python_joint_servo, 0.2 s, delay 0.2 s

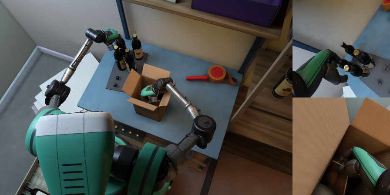R joints 67 31 -93 82 103 -58 -43, 397 -26 142, -25 -12 -96, 1 99 -13, 0, tips 15 38 125, 24 53 125, 6 53 125, -10 43 56, -22 42 51. L joints 48 31 -30 72 43 -69 -8, 633 265 268, 3 11 -99, -93 36 1, 31, tips 15 -15 125, 15 -78 125, 6 -44 75, -10 -41 66, -22 -39 60. Torso joints 424. Base. Camera -61 -300 1448, 34 21 -92, 36 -93 -8
right.servo_j([1.171, 0.533, -1.619, 1.430, 1.803, -1.015, -0.746])
right.gripper.move(0.000)
right.move_thumb(0.015, 0.038, 0.125)
right.move_index(0.024, 0.053, 0.125)
right.move_middle(0.006, 0.053, 0.125)
right.move_ring(-0.010, 0.043, 0.056)
right.move_little(-0.022, 0.042, 0.051)
left.servo_j([0.843, 0.546, -0.531, 1.263, 0.744, -1.200, -0.141])
left.gripper.move(0.031)
left.move_thumb(0.015, -0.015, 0.125)
left.move_index(0.015, -0.078, 0.125)
left.move_middle(0.006, -0.044, 0.075)
left.move_ring(-0.010, -0.041, 0.066)
left.move_little(-0.022, -0.039, 0.060)
torso.move(0.424)
base.move(0.000, 0.000, 0.000)

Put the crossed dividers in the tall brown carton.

right.servo_j([1.173, 0.534, -1.618, 1.433, 1.802, -1.017, -0.744])
right.gripper.move(0.008)
right.move_thumb(0.015, 0.034, 0.125)
right.move_index(0.024, 0.059, 0.125)
right.move_middle(0.006, 0.059, 0.126)
right.move_ring(-0.010, 0.042, 0.056)
right.move_little(-0.021, 0.042, 0.051)
left.servo_j([0.789, 0.536, -0.536, 1.237, 0.729, -1.119, -0.153])
left.gripper.move(0.021)
left.move_thumb(0.015, -0.023, 0.124)
left.move_index(0.015, -0.070, 0.125)
left.move_little(-0.021, -0.039, 0.060)
